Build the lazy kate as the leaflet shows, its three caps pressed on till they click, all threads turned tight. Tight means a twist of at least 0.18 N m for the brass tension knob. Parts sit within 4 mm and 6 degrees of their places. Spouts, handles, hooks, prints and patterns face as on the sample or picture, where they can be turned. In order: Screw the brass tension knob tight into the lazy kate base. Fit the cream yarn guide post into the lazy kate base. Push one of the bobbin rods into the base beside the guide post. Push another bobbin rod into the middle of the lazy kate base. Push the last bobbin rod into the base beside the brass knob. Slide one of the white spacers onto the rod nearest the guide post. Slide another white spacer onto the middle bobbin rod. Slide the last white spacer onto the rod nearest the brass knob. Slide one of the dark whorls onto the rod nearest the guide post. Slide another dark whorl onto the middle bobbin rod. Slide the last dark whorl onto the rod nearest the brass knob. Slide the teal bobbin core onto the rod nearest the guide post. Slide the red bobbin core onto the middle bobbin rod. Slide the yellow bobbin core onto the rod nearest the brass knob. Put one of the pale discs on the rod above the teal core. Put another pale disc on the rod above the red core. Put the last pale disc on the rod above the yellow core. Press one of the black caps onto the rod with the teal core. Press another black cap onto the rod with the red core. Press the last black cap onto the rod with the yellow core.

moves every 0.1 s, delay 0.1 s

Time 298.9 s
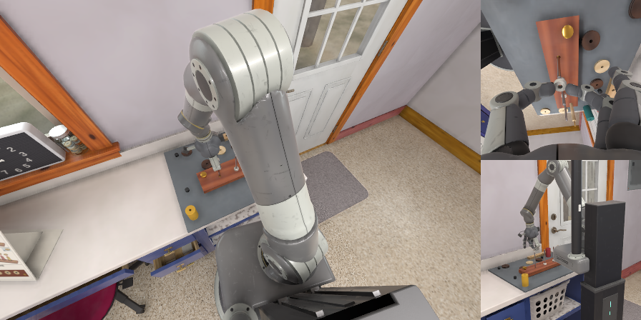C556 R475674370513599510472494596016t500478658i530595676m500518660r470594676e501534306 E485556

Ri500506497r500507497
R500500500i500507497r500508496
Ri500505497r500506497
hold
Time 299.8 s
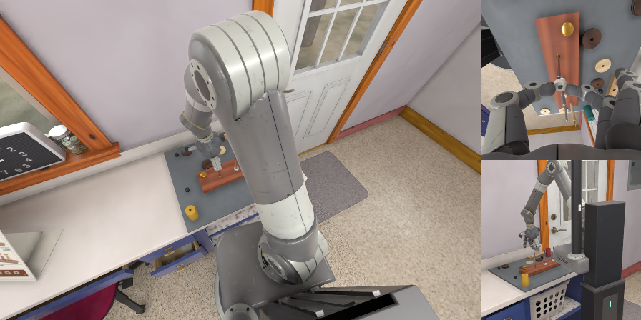C556 R475676369514599510472494596016t500479658i530605671m500518660r470604672e500534307 E485556

R500504499
R500504499
R500504500
R500504500
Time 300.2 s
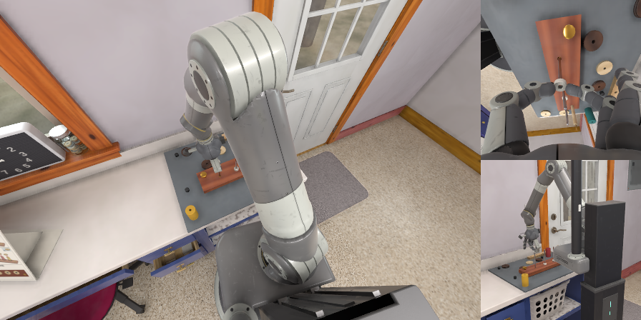C556 R474678369513599509472495596016t500479658i530605671m500518660r470604671e499535308 E485556

R500504500
R500504500
hold
hold
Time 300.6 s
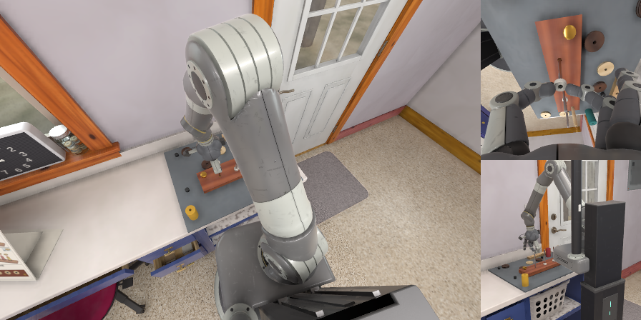C556 R474680369513599509472495596016t500479658i530605671m500518660r470604671e498536308 E485556

hold
R501505501
R501512502
R500521501
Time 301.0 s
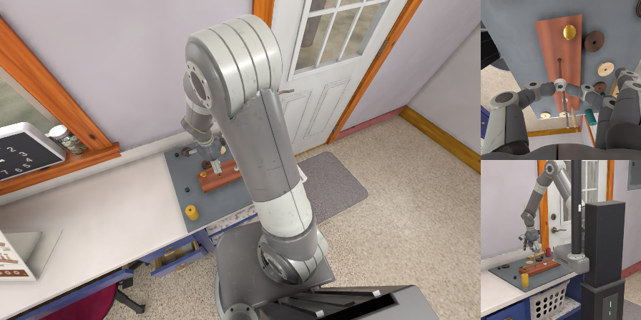C556 R474682369513599509472495596016t500479658i530605671m500518660r470604671e497537310 E485556

R500527501
R500531500
R500532500m500495498
R500531500i500499501r500499501
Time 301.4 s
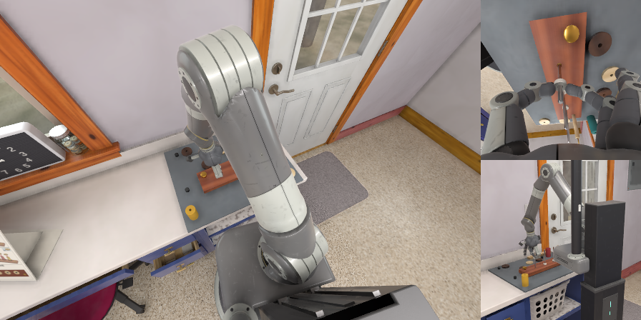C556 R474694369513599509472495596016t500479658i530605671m500518660r470604671e491544317 E485556

R500528500t500504498i500496502m500494497r500497502
R500521500i500494503m500493497r500494503
R500513500i500497502m500494497r500496502
R500506500t500501499i500502499m500498499r500501500
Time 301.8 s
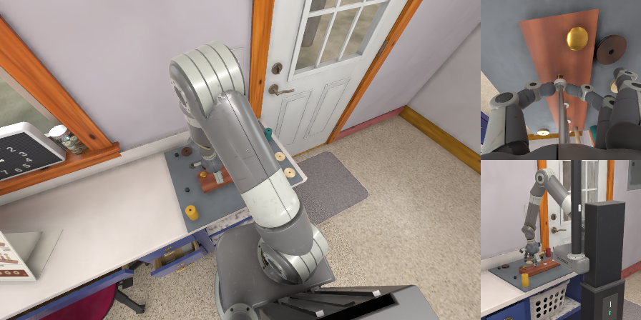C556 R474705369513599509472495596016t500479658i530600674m500518660r470600674e486550322 E485556

Rt500499500i500504498m500501500r500504498
Rt500497500m500502500
Rt500496500m500504500
Rt500498500i500508495r500509495
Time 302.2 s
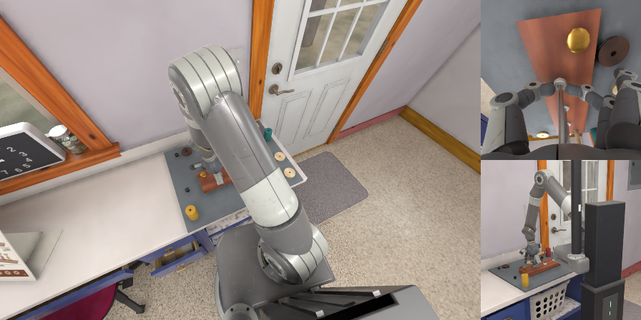C556 R474706369513599509472495596020t500477658i530604672m500520660r470604672e486550322 E485556

Ri500514490r500514490
Ri500516489r500515489
Ri500513490r500511491
Ri500509493r500509493
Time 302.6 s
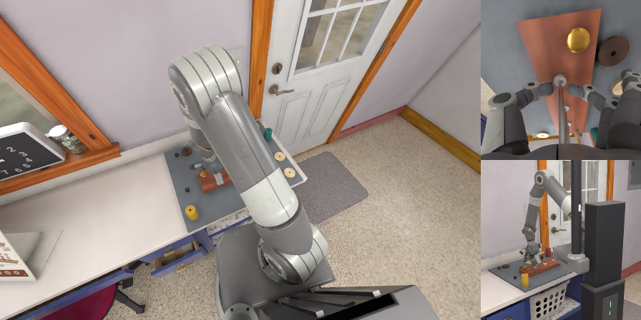C556 R474706369513599509472495596023t500476658i530618663m500522660r470617663e486550322 E485556

hold
Rr500504497
Ri500501499
R500498500
R500490500
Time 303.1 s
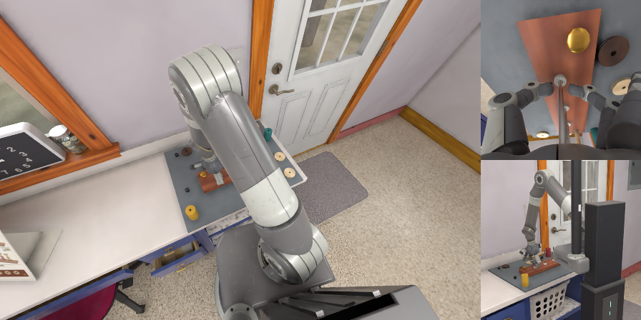C556 R474706369513599509472495596023t500476658i530624657m500522660r470625657e486550322 E485556

R501480499
R501466499
R500455500
R500450500
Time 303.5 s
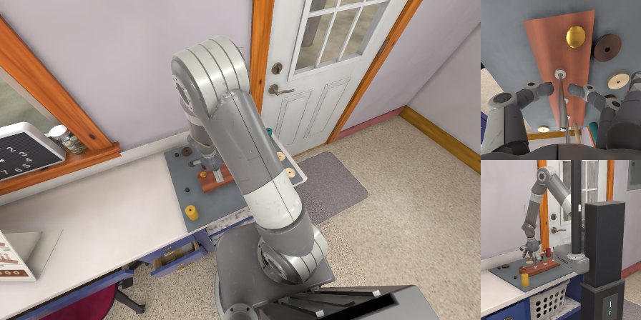C556 R474694369513599510472494596023t500476658i530624657m500522660r470625657e493541314 E485556

R500449500
R501449502
R502453505499498500500t500496500m500504500
R506473515499491501500t500488500m500512499
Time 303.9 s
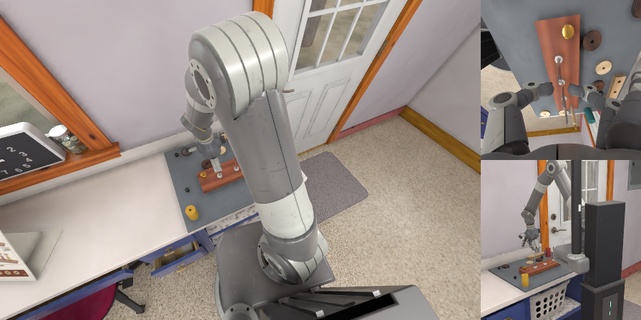C556 R475669370512599510471494596024t500475658i530624657m500523660r470625657e504532304 E485556

R509496526498486503500t500485505m500515504
R511508532497484503500
R512511532497483504500
R512511531498483504500
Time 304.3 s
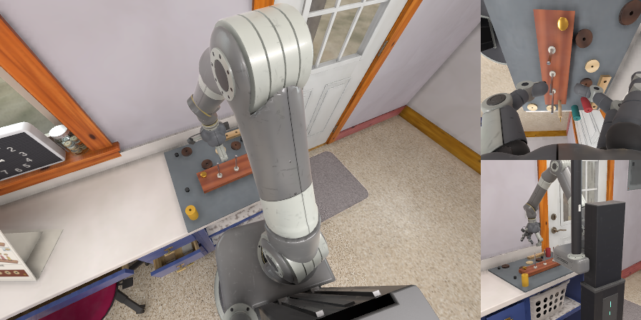C556 R478670380506599508452496588050t500463662i530624657m500536664r470625657e508534312 E485556

R513511531498483504500
R512514531497483503500
R512517531497483503500
R511523531497483503500
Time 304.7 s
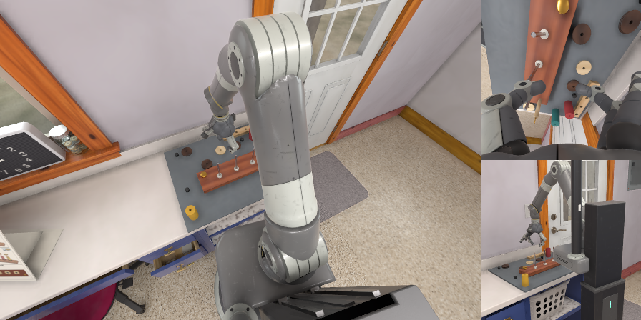C556 R484677396499600504429497570053t500461663i530624657m500537664r470625657e512541326 E485556

R511530531497484503500
R511535531497484503500
R512538531496483503500
R512539531496483502500
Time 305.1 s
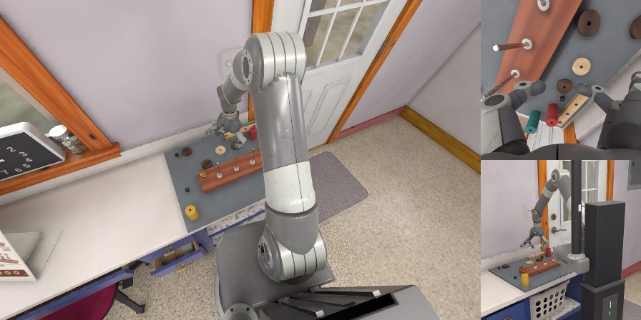C556 R488689408495600497415497552053t500461663i530624657m500537664r470625657e518556344 E485556

R511538530497484502500
R509534526498486501500
R507527521498489501500
R505518514499493501500
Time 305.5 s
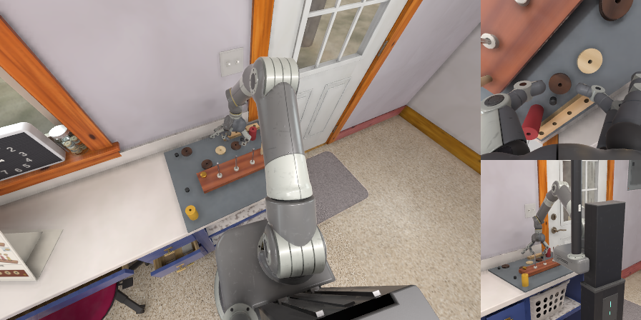C556 R493706421494599489405498530053t500461663i530624657m500537664r470625657e521575356 E485556

R504512509500495500500
R501505504
R500501501
hold
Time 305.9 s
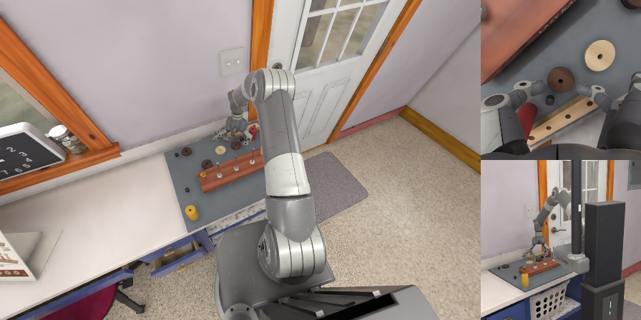C556 R494710424495599489403498525053t500461663i530624657m500537664r470625657e521579359 E485556

hold
hold
R500508500
R500515501
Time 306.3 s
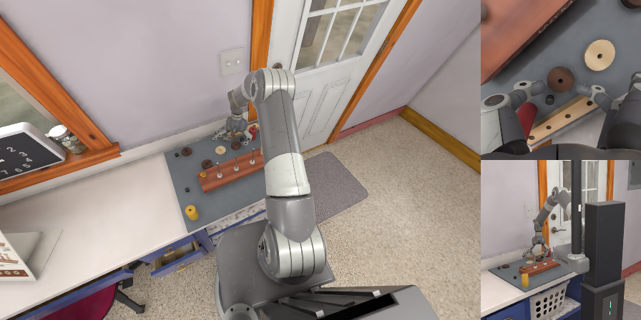C556 R494710424495599489403498525053t500461663i530624657m500537664r470625657e521579359 E485556

R500517501
R500513500
R500506499
hold
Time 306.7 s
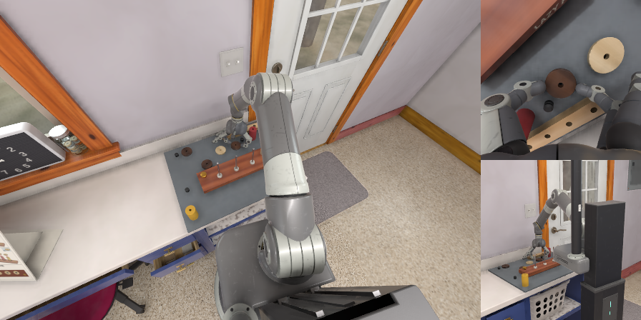C556 R494716424495599489403498525053t500461663i530624657m500537664r470625657e521583360 E485556

hold
Rt500501499m500498500
Rt500504498i500498502m500495499r500498501
Ri500493506m500494499r500496504
Rr500494505
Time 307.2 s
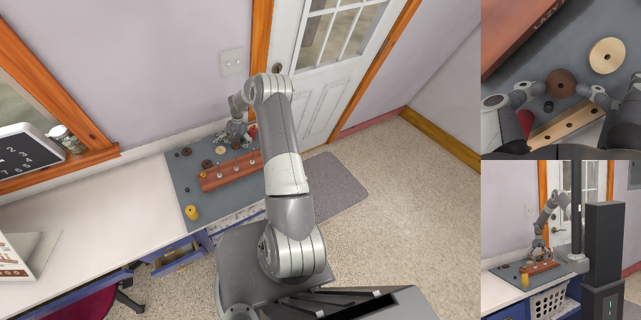C556 R494716424495599489403498525051t500462662i530621660m500537664r470622659e521583360 E485556

Ri500492506r500492506
Ri500493505m500495499r500493506
Ri500494504r500493505
R500499500i500494504r500494504
